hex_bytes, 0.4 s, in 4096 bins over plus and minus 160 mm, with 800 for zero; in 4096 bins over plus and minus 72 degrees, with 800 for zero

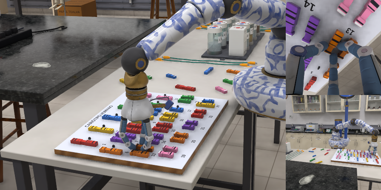R -44 616 1223, -1 100 0, -37 0 -93, 22, tips 0 -21 147, 16 9 146, -15 9 147. Base. Camera 1506, -2 35 93, 100 5 0

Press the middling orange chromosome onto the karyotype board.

7FC7F875B8017FF907E228008508037C17E47FF83A7DD801800800800
